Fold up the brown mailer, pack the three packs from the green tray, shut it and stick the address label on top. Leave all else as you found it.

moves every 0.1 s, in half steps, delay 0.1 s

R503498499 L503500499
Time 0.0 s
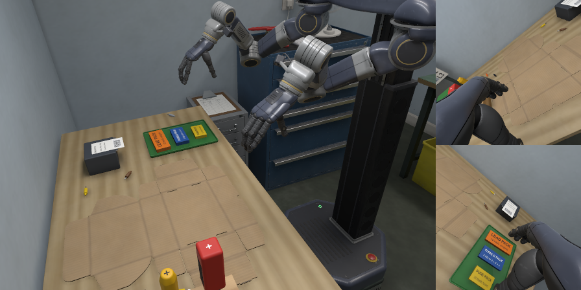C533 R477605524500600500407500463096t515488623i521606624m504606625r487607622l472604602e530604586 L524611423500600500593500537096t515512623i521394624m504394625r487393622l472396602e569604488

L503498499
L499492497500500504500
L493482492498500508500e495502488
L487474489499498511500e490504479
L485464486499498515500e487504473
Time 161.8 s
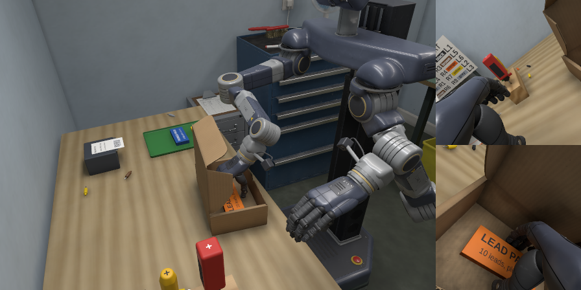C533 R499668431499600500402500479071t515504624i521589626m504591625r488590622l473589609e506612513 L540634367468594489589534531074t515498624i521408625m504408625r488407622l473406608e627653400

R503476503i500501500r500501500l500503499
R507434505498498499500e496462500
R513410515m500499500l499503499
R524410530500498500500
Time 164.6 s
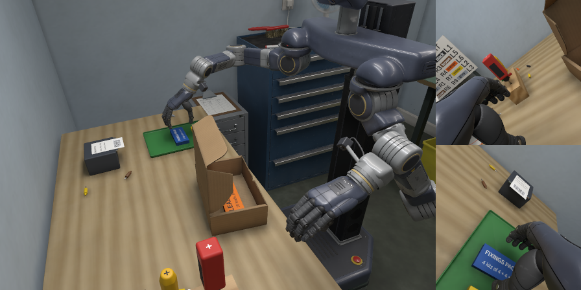C533 R451654528500600500406500467072t515504624i521590626m504590625r488591622l472592608e517612605 L540634367468594489589534531074t515498624i521408625m504408625r488407622l473406608e627652401

hold
hold
hold
hold
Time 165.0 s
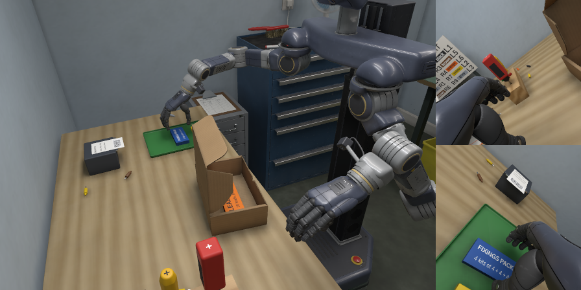C533 R450656530500600500406500467072t515504624i521590626m504590625r488591622l472592608e518613605 L540634367468594489589534531074t515498624i521408625m504408625r488407622l473406608e627652401

hold
R503498499
hold
hold
hold
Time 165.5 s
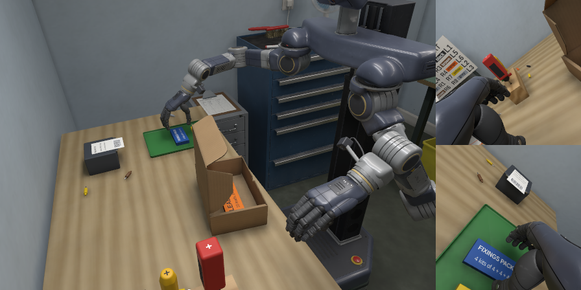C533 R450656530500600500406500467072t515504624i521590626m504590625r488591622l472592608e518613605 L540634367468594489589534531074t515498624i521408625m504408625r488407622l473406608e627652401

R503530499
R503560499
R500556500
R500536500e503514499
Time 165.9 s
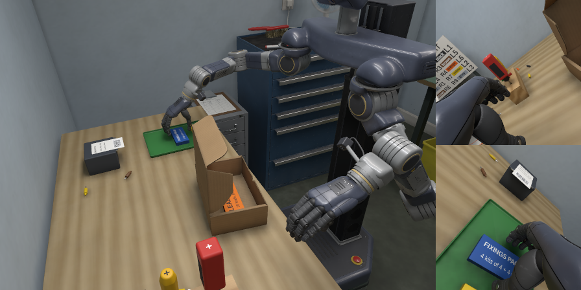C533 R450665529500600500406500467072t515504624i521590626m504590625r488591622l472592608e519618604 L540634367468594489589534531074t515498624i521408625m504408625r488407622l473406608e627652401

R502516501
R504504502
hold
Rt500504500i500497500m500496500r500496500l500494501
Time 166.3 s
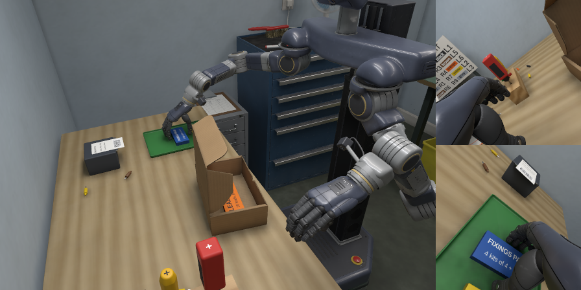C533 R450667529500600500406500467072t515504624i521590626m504590625r488591622l472592608e519619604 L540634367468594489589534531074t515498624i521408625m504408625r488407622l473406608e627652401

Rt500512500i500489500m500488500r500488500l500487501
Rm500488500r500488500
Rt500510500i500490500m500490500r500494500l500496500
Rt501509499i499497499m500498499r500496500l500499500
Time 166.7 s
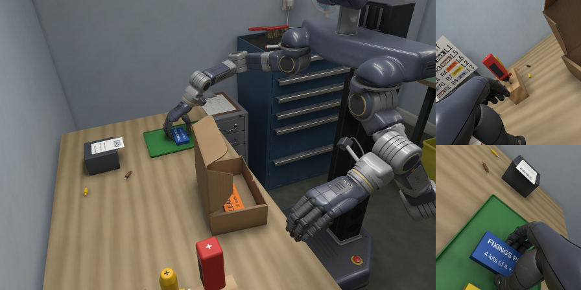C533 R450667529500600500406500467053t515513625i521580626m504580626r488580622l473580609e519619604 L540634367468594489589534531074t515498624i521408625m504408625r488407622l473406608e627652401

Rt502525495i499490498m500495498r500498500
Rt503541488i499482496m500491497
Rt503541487i500479496m500489497r500494499
R502492501t503541486i500475495m500485497l500497500
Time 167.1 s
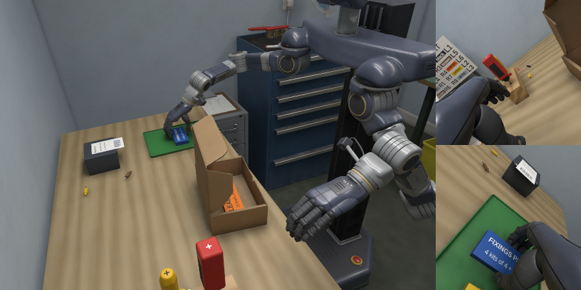C533 R450667529500600500406500467049t516517624i521581625m504581625r487580622l473580609e519619604 L540634367468594489589534531074t515498624i521408625m504408625r488407622l473406608e627652401

R502464501t502538488i500476495l500496500
R502438501t501534491i500480497m500487498
R502452501t500528493i500483498m500490498r501495499
Rt499523495i500487498m500492498r501496500
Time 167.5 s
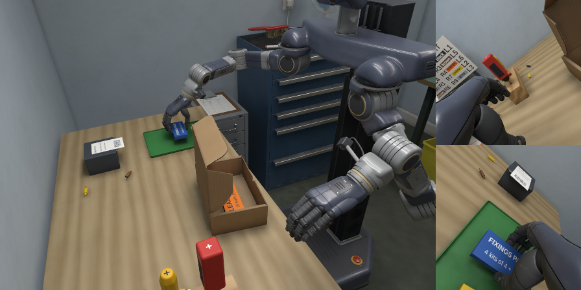C533 R450658529499600501406500467049t516516624i521580625m504580625r487579621l473576609e518615605 L540634367468594489589534531074t515498624i521408625m504408625r488407622l473406608e627652401

Rt498517497i500490499m501493499r500498500
Rt498513498i500492499m501494499
Rt498512498
R502498501t499516497i500491499m500494499
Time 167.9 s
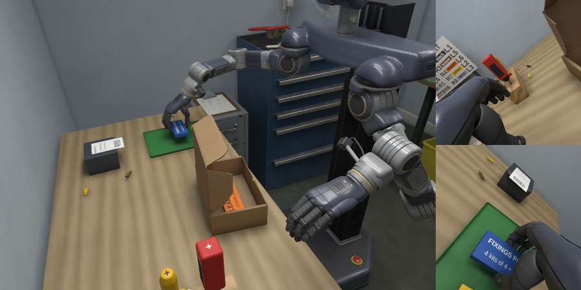C533 R450658529500600500406500467051t515514624i521580625m504580625r487579622l473576609e518615605 L540634367468594489589534531074t515498624i521408625m504408625r488407622l473406608e627652401

R511482485t500524496i500488499m500492499r500497499
R527452459498502499500t501529494i500485498m500491498r501496499e480468487
R544440441t501531493i499484498m500490498
R559450432500502500500t501530493
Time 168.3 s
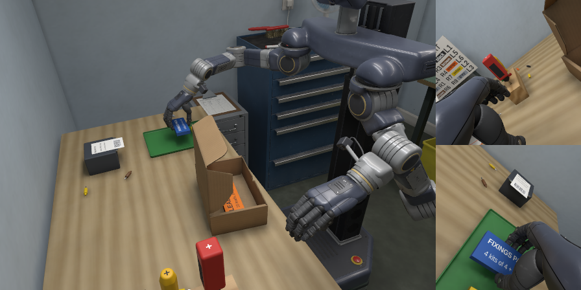C533 R456650522500600500405500468050t514515624i521579625m504579625r488579621l473576609e514609602 L540634367468594489589534531074t515498624i521408625m504408625r488407622l473406608e627652401

R569468432502504501500t501528494i499485498
R575480435t501527494i500486498m500491498r500496500e467478461
R579490435500502500500e466478454
R579492435t501525495i500487498m500492498r500497500e463480444
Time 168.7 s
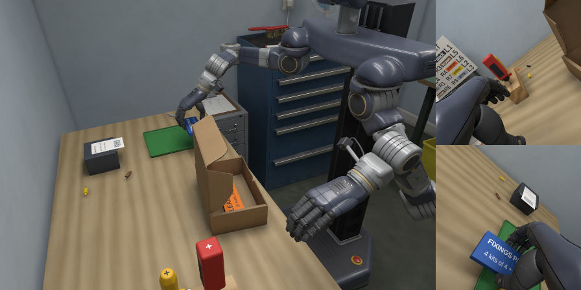C533 R472645507499600500405499470050t514515624i521579625m504579625r488579622l473576609e507605593 L540634367468594489589534531074t515498624i521408625m504408625r488407622l473406608e627652401

R579492435501502498500t501524495i500488498e460486436
R581492435499504497500t500523495e462486424
R580494433t500523496e464484414
R578494432500502500500
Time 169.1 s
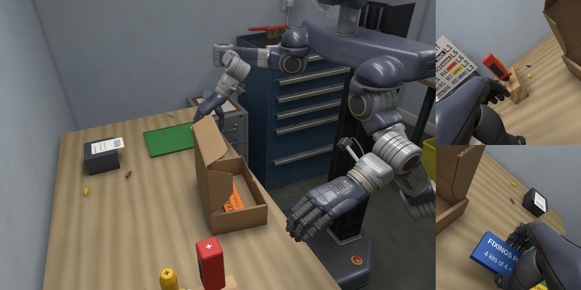C533 R490644492500600500404500472050t514515624i521579625m504579625r488579622l473576609e499601576 L540634367468594489589534531074t515498624i521408625m504408625r488407622l473406608e627652401

R573494429
R565494422500502500500
R553494414500504500500e489490381
R539496408t501524495e501488384
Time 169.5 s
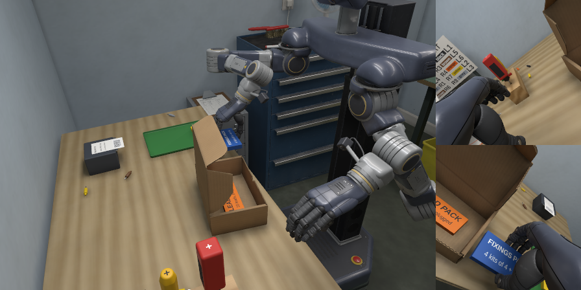C533 R504643474500600500403500474050t514514624i521579625m504579625r488579622l473576609e495599551 L540634367468594489589534531074t515498624i521408625m504408625r488407622l473406608e627652401

R526498402500502500500e511490391
R518500401e517496398
R506502402498502499500e523500409 Le499498502
R495508404t501525495e528500416
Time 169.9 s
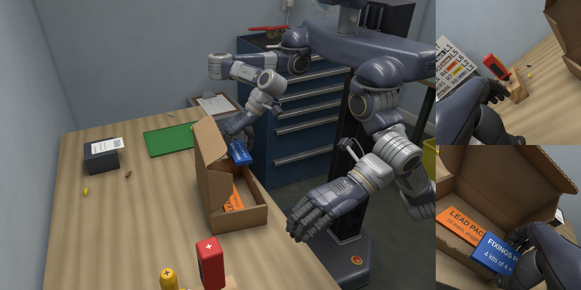C533 R508643452500600501403500476050t514515624i521579625m504579625r488579622l473576609e498597528 L540634367468594489589534531074t515498624i521408625m504408625r488407622l473406608e627652401

R480518408498502499500e527512429 Le497504497
R463528416497504501500e526514441
R460554436 Le498498504
R467578461
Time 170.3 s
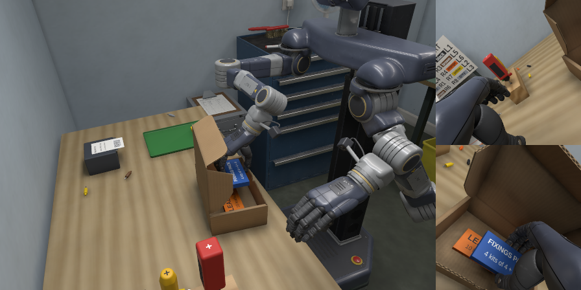C533 R502651433500600501402501478050t514515624i521579625m504579625r488579622l473576609e504600514 L540635367468594489589534531074t515498624i521408625m504408625r488407622l473406608e627653401

R478576481497502501500
R491560496
R499532502
R500512504
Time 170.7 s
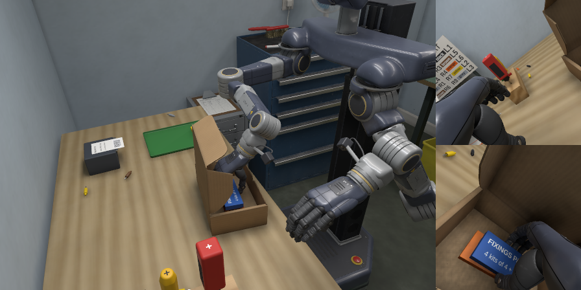C533 R499664430500600500402500479050t514515624i521579625m504579625r488579622l473576609e506607512 L540634367468594489589534531074t515498624i521408625m504408625r488407622l473406608e627653401

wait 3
Rt501513498i500494499m500496499r500498500
Rt500501500i500500501m500500501r500500501
Rt500498500i500502500m500502500r500502500l500502500
Rt500497500i500503500m500503500r500503500l500503500
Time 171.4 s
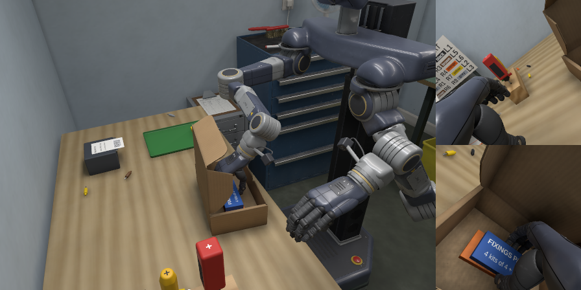C533 R499664430500600500402500479053t514513624i521581626m504580626r488580622l473576609e506608512 L540634367468594489589534531074t515498624i521408625m504408625r488407622l473406608e627653401

Rt500497500i500504500m500504500r500504499l500505500
Rt500492500i500507500m500507500r500507500l500511500
Rt500494500i500505500m500505500l500508500
hold
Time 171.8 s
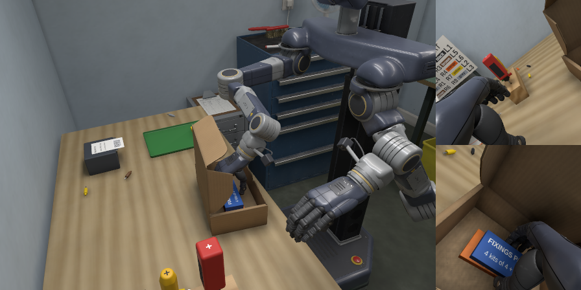C533 R499664430500600500402500479066t514506624i521587626m504587625r488587622l473587610e505608513 L540634367468594489589534531074t515498624i521408625m504408625r488407622l473406608e627653401

Rt501500500l500503500
Rl500502500
R505476504t501498500i500502500m500502500r500502500
R510434507t500498500l500503499
R519414522500498500500m500502500e491458511
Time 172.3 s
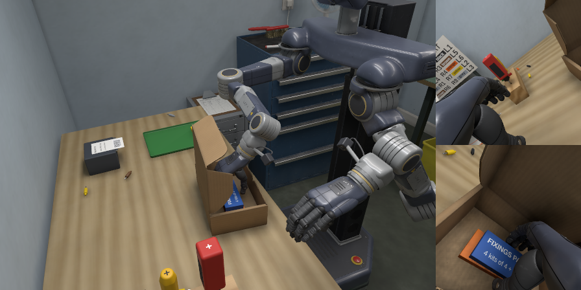C533 R499661431500600500402500479068t515505624i521588625m504588625r488589622l473589609e505605513 L540635367468594489589534531074t515498624i521408625m504408625r488407622l473406608e627653401

R531422544e486456527
R536442566500498500500
R535462583
R526476595
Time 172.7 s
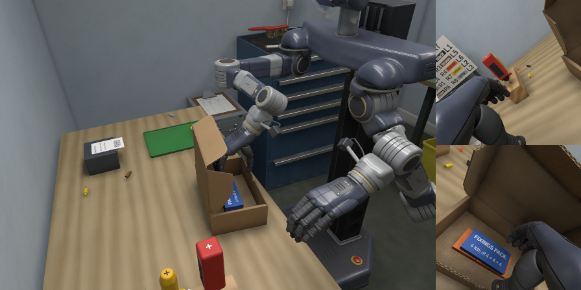C533 R506645441499600499403499477070t515504624i521589625m504589625r488590622l473591609e501598522 L540635367468594489589534531074t515498624i521408625m504408625r488407622l473406608e627653400

R512488602503498499500e473496576
R498496602e477498586 Le499498506
R488500602501498498500e480504599
R478502600e487510604
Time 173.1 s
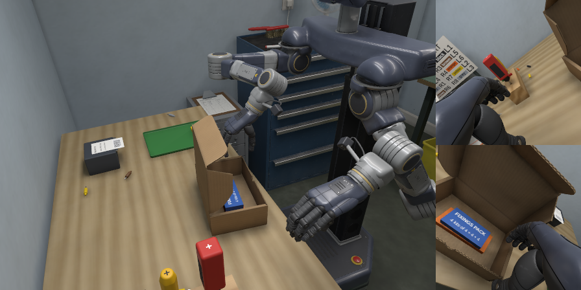C533 R507643463500600500403499476070t515504624i521589625m504589625r488590622l473591609e495598541 L540635367468594489589534531074t515498624i521408625m504408625r488407622l473406608e627653401

R468502597e496508608
R464506596500498500500e506508614
R459504593e516512617
R455502592502498501500e526510614
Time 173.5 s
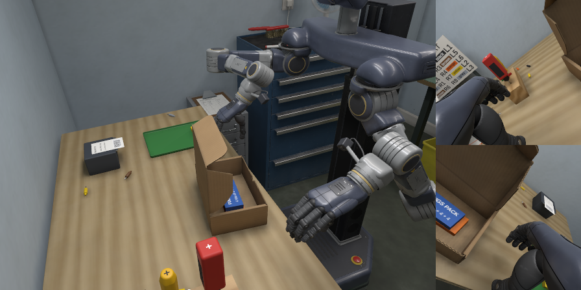C533 R499644484500600499403500474070t515504624i521589625m504589625r488590622l473591609e496600567 L540635367468594489589534531074t515498624i521408625m504408625r488407622l473406608e627652401

R455506592e536514617
R455506592500498500500e549514611
R454504589e557516604
R454506589500498500500e564518596
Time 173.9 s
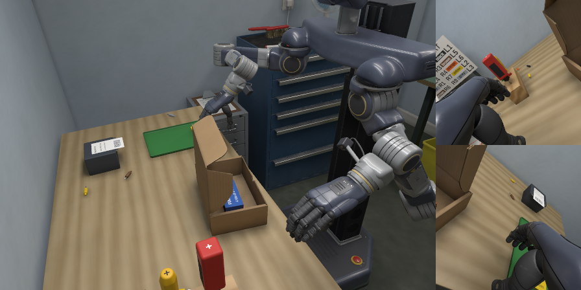C533 R489645504500600500404500473070t515504624i521589625m504589625r488590622l473591609e506603592 L540634367468594489589534531074t515498624i521408625m504408625r488407622l473406608e627653401

R456508590e569520585
R454510589e572522575
R455518587500498500500e572524565
R455532583e568528554
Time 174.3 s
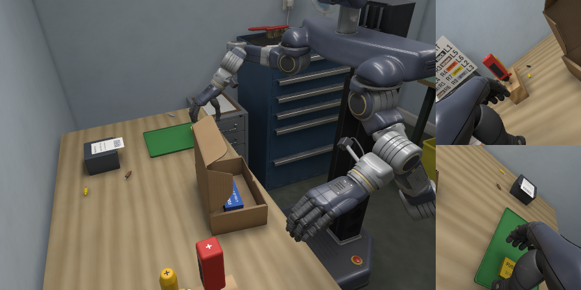C533 R478647523500600500404500472070t515504624i521589625m504589625r488590622l473591609e522608609 L540634367468594489589534531074t515498624i521408625m504408625r488407622l473406608e627652402

R458546575e559534539
R469540556
R486520527
hold
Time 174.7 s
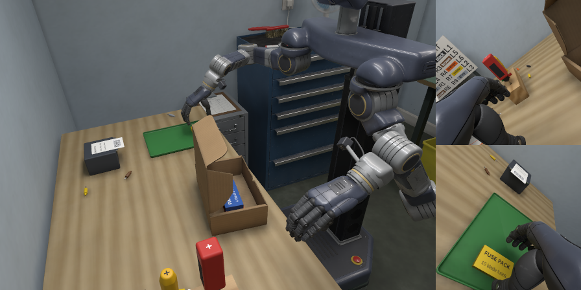C533 R470656537500600500404500471070t515504624i521589625m504589625r488590622l473591609e531614615 L540634367468594489589534531074t515498624i521408625m504408625r488407622l473406608e627653401

hold
R503528497500498500500
R501558498
R500556500
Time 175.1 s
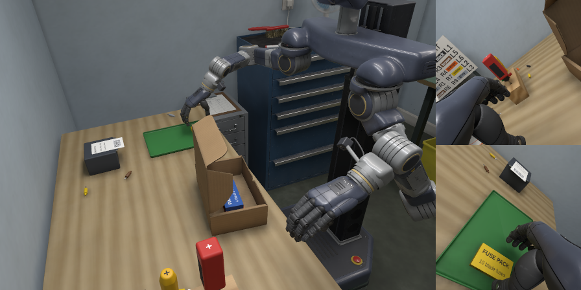C533 R470660537500600500405500470070t515504624i521589625m504589625r488590622l473591609e532618615 L540634367468594489589534531074t515498624i521408625m504408625r488407622l473406608e627653401

R502536501e506516501
R502518501
R502504501
hold
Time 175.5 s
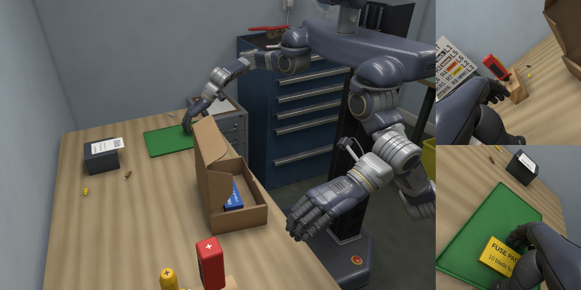C533 R470667537500600500404500470070t515504624i521589625m504589625r488590622l473591609e533620614 L540634367468594489589534531074t515498624i521408625m504408625r488407622l473406608e627653401

Rt500504500i500496500m500496500r500496500l500496500
Rt500512500i500488500m500488500r500489500l500488500
Rt500512500m500488500r500489500
Rt500511500i500488500m500488500r500488500
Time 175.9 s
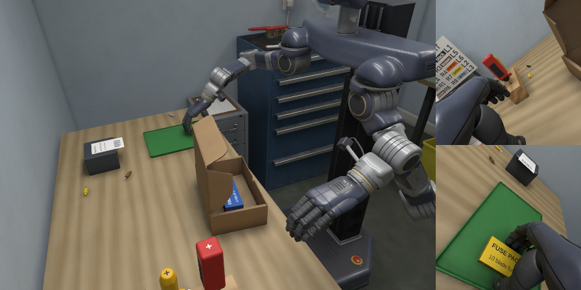C533 R470667537500600500404500470052t515513624i521580626m504580625r488581622l473579610e533620614 L540634367468594489589534531074t515498624i521408625m504408625r488407622l473406608e627653401

Rt500509500i500495500m500495500r500495500l499499499
Rt500499500i500499500m500500499r500494500l499496500
Rt501516498i499493499m500497499r500498499
Rt502532492i499484497m500492498r500496499
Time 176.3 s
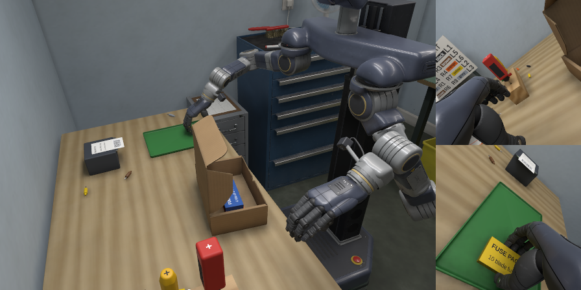C533 R470667537500600500404500470047t515515625i521577626m504577625r487575622l472575609e533620614 L540634367468594489589534531074t515498624i521408625m504408625r488407622l473406608e627653401

R502494501t504544485i499478494m500488497r500494499
R502464501t503541485
R502438501t503543484i500474493m501485496r501494499l500496500
R503454499i500473493r501493499
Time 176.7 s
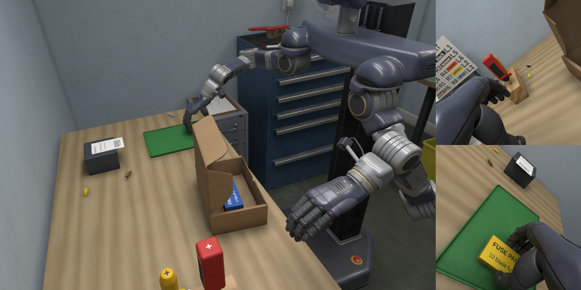C533 R470660537500600500404500470044t517518624i521577625m503577625r487576622l472574609e532617615 L540634367468594489589534531074t515498624i521408625m504408625r488407622l473406608e627653401

R503484499t501541485
Rt501539486i499475494r500494499
Rt500536488i499477495m500487497
Rt499534489i499479495m500488497
Rt499531491i500481496m500489498r501495499
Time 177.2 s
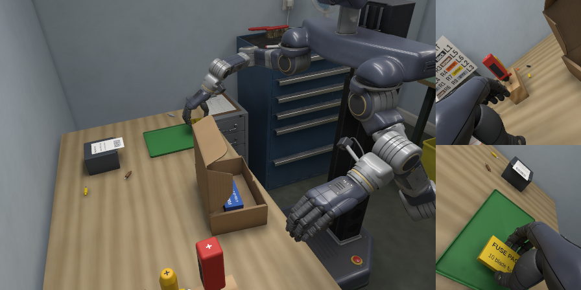C533 R470658537500600500404500470044t517517625i521576626m504576625r487575622l472571609e531616615 L540634367468594489589534531074t515498624i521408625m504408625r488407622l473406608e627653401

Rt499530492i500482496m501490498
R501500503t499529493i500483497r501496499
Rt499528493
Rt499527493i500484497m500491498
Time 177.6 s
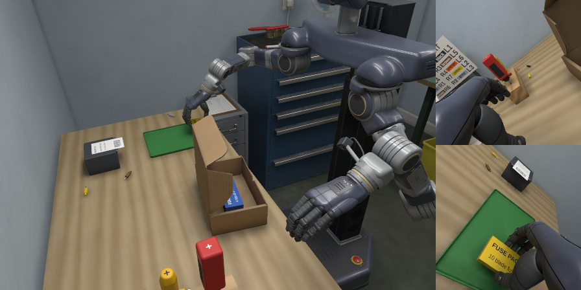C533 R470659537500600500404500470044t516517625i521576626m504576625r488575622l472571609e531616615 L540634367468594489589534531074t515498624i521408625m504408625r488407622l473406608e627653401

Ri500485497r500496499
Rt500530492i500484496m500490497
R509482484t500533491i500482496m501489497
R525452459t501535490i500481496e461468479
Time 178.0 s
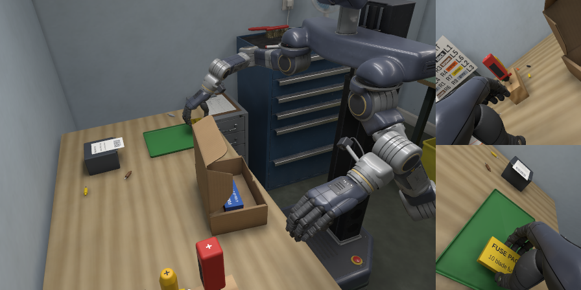C533 R470657535500600500404500470044t515516624i521575625m504576625r487576622l472571609e530615614 L540634367468594489589534531074t515498624i521408625m504408625r488407622l473406608e627653401

R540440435502502501500t501536489e443458470
R548452421e433462455
R551468415500502500500e427470437
R552480413e426478426
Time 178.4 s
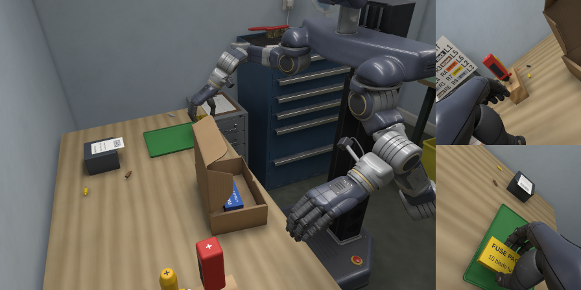C533 R480647519500600500404500472044t515517624i522576626m504576625r487576622l472571609e516607604 L540634367468594489589534531074t515498624i521408625m504408625r488407622l473406608e627652401

R554488412500502500500t501534490e426478415
R557490411500502500500e430476401
R555492411498502499500e438480394
R555492411t501533491i499482496m500489497e448486385
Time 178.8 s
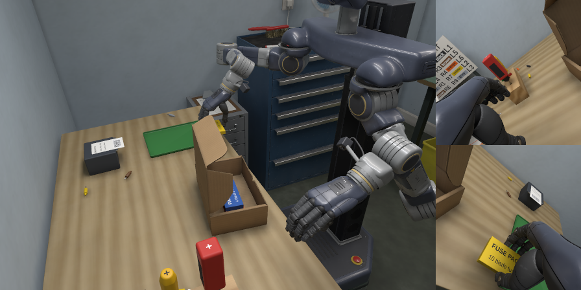C533 R492645499500600500404500473044t515517624i522576626m504576625r487576622l472571609e501602583 L540634367468594489589534531074t515498624i521408625m504408625r488407622l473406608e627652401

R553492410500502500500e457486376
R549492408500502500500e470486371
R544496406t501532491e483490375
R536498404500502500500e494492379
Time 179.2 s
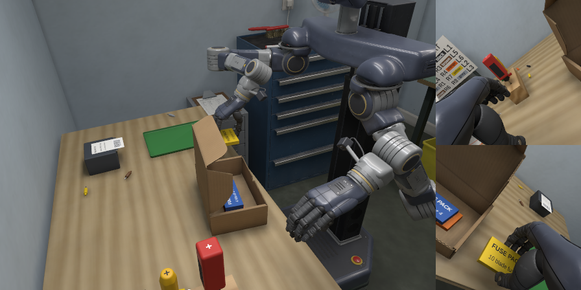C533 R503643478500600500403500475044t515517624i521576626m504576625r487576622l472571609e495599555 L540635367468594489589534531074t515498624i521408625m504408625r488407622l473406608e627652401

R528496403e505492386
R520498400498502499500e514492395
R512502398e519500403
R503504399e525500408
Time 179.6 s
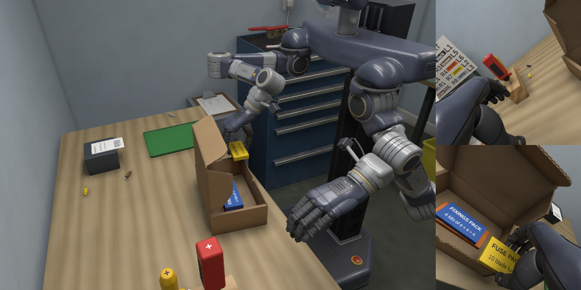C533 R508643455500600501403500476044t515517624i521576626m504576625r487576622l472571609e497598531 L540635367468594489589534531074t515498624i521408625m504408625r488407622l473406608e627653401

R488510403499502502500
R471520408
R462538424497502501500
R461564445
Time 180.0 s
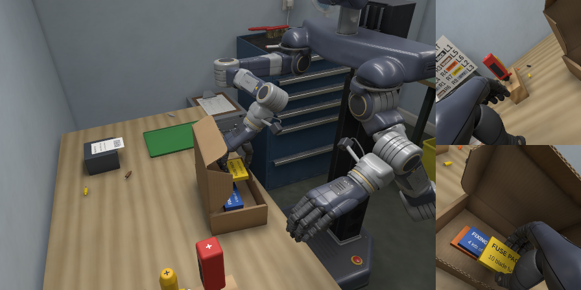C533 R503649435500600501402500478044t515517624i521576626m504576625r487576622l472571609e504600515 L540635367468594489589534531074t515498624i521408625m504408625r488407622l473406608e627653401

R472568470e511534481
R487554490e505524493
R497530501e502512496
R500512504
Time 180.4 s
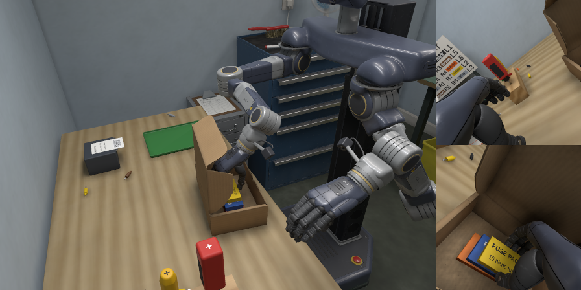C533 R499660430500600500402500478044t515517624i521576626m504576625r487576622l472571609e505605513 L540634367468594489589534531074t515498624i521408625m504408625r488407622l473406608e627652401

hold
hold
hold
R500506504500502500500t500517497i500491499m500494499r500498500
Rt500501500i500500501m500500501r500500501
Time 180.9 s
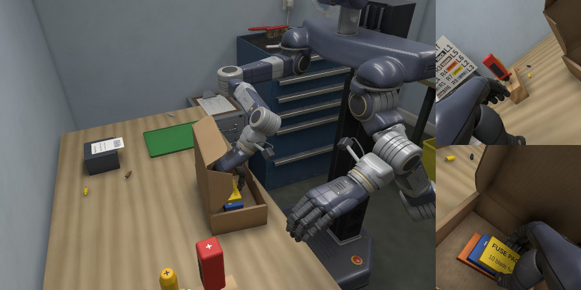C533 R499660430499600500402499479045t515516624i521576626m504576625r487576622l472571609e505605513 L540634367468594489589534531074t515498624i521408625m504408625r488407622l473406608e627653401

Rt500499500i500502500m500502500r500502500l500502500
Rt500498500i500503500m500503500r500503500l500503500
Rt500497499i500504499m500504499r500504499l500505500
Rt500492500i500508500m500507500r500508500l500512500
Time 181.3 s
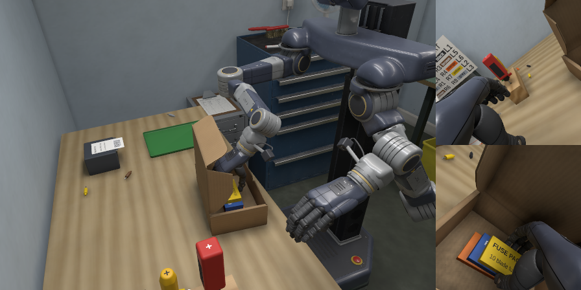C533 R499661430500600500402500479051t515513624i522579626m504579625r487579622l472574609e505606513 L540635367468594489589534531074t515498624i521408625m504408625r488407622l473406608e627653401

Rt500493500l500513500
Rt500496500i500504500m500504500
Rt501500500l500505500
Rt500502500
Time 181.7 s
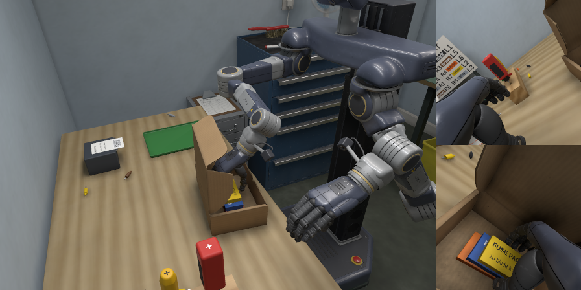C533 R499661430499600500402499479062t515507624i522585626m504585625r487585622l472587609e505606513 L540634367468594489589534531074t515498624i521408625m504408625r488407622l473406608e627653401

R507476505
R513436510t500501500
R524420530i499500500
R539436561e482464536
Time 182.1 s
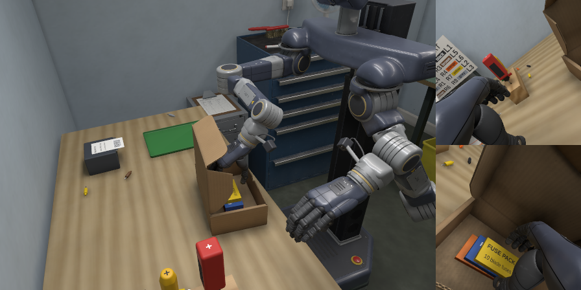C533 R501650433499600500402499479061t515509624i521585626m504585625r487585622l472588609e504601515 L540635367468594489589534531074t515498624i521408625m504408625r488407622l473406608e627653401

R541460584
R530476596
R516486603 L502480516502500505500t500494500i500508500m500508500r500508500l500508502
R501492606e476480588 L503448537509500515500i500511500m500511500r500511500l500510502
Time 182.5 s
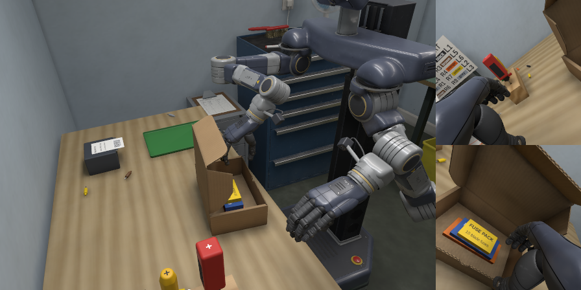C533 R508643453499600499402499479061t515509624i521585626m504585625r487585622l472588609e498598529 L540633368466594490588535531072t515497624i521410625m504409626r488409622l473408608e627653401

R491498605501498498500t500492500i500508500m500508500r500508500l500506498e481466601 L502426554513500521500t500494500i500505500m500506500l500507501
R485498603498498495500t500483500i500516500m500517500r500514499l500513495e487486608 L499422561513500521500t500495500i500504500m500505500l500503500
R475500592491496491500t500480499i500517499m500520500r500517500l500515494e492514626 L492430567512500518500t500499500i500501500m500501500
R462500575480490485500l500511495e507532647 L485442574510500517500t500490500i500506500m500503500
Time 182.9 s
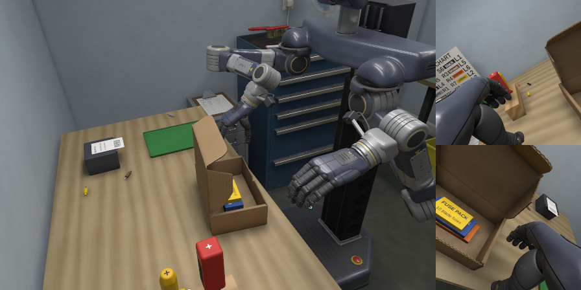C533 R504643474502600496403501477091t515494624i521600626m504600626r487598622l472599605e495596554 L539617381453588498582545535057t515490624i521418625m504418626r488418622l473416609e626649398

R452500560473486482500i500506499r500507500 L475454581509502515500t500497500i500501500m500501500
R443502549471486481500r500504500 L467462584509502510500t500490500i500505500m500503500e475476473
R436506535471486483500m500501500 L465468585508502508500t500502500i500498500m499500500e468468473
R435514519471486483500 L464474587507502505500e458462466
